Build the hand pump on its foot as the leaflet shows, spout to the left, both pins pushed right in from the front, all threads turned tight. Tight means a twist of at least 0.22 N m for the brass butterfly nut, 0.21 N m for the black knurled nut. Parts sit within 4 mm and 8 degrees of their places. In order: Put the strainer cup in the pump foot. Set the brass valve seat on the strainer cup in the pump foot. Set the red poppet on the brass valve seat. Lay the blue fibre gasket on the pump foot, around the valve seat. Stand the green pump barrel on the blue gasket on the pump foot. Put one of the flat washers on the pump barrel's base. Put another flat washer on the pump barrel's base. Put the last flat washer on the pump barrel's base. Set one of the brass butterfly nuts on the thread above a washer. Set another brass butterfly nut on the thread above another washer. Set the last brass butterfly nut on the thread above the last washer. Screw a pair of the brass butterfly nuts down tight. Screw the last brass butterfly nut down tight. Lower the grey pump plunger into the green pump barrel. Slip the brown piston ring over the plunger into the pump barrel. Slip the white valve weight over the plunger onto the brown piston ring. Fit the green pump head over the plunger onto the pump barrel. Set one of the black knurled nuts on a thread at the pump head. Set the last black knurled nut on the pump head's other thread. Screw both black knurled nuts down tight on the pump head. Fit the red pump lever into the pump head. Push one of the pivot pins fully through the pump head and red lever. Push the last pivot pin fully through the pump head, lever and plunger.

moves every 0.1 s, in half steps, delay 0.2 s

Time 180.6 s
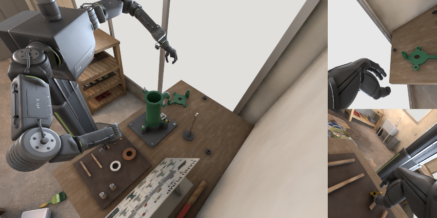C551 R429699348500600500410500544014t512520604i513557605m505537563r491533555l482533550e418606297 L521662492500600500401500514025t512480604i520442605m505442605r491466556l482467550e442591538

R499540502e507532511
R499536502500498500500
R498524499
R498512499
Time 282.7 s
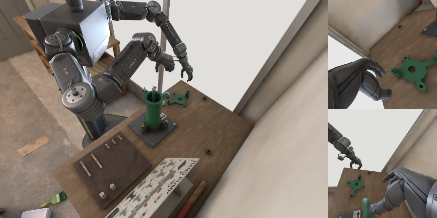C551 R507617406499597522598496521042t512502605i512577606m506536562r492534555l482533550e443596332 L549679470499600500425499566039t513486604i520434606m505434605r492466556l482467550e486598532

R511502529496494495500
hold
hold
R498500499
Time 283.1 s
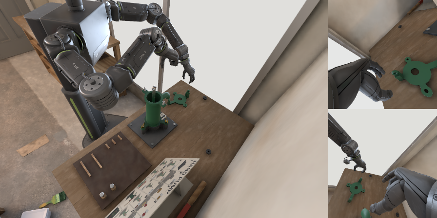C551 R513618418501599515596495529042t512502605i512577606m506536562r492534555l482533550e453592339 L552680467500600500425500567042t513488604i520433605m505434605r492466556l482467550e488600528

hold
hold
hold
hold
hold
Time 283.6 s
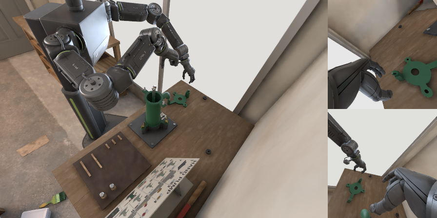C551 R513618417502599515596494529042t512502605i512577606m506536562r492534555l482533550e453593340 L552680467500600500425500567042t513488604i520433605m505434605r492466556l482467550e488600528

B498503495
B493510481
L496498500 B488520463
B483529448
B479534438
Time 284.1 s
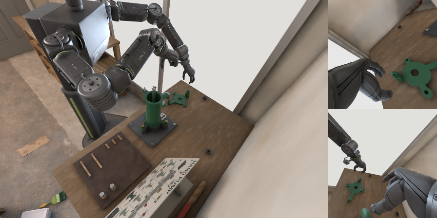C551 R513618417502599515596494528042t512502605i512577606m506536562r492534555l482533550e450593340 L552680466500600500426500567042t513488604i520433605m505434605r492466556l482467550e488600528

B478536435
B479535437
B482531445
B486522459
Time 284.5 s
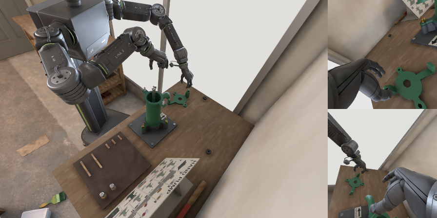C551 R500618412504599515599494513042t512502605i512577606m506536562r492534555l482533550e425593346 L547680454500600500437500578042t513488604i520433605m505434605r492466556l482467550e494600525

B492512477
hold
hold
hold
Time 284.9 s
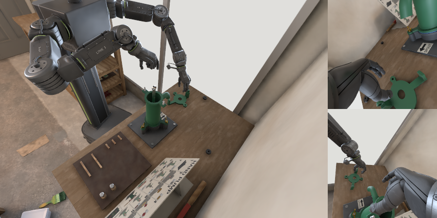C551 R489618410506599514600494498042t512502605i512577606m506536562r492534555l482533550e407593354 L541680445500600500449500586042t513488604i520433605m505434605r492466556l482467550e498600522

hold
hold
hold
hold
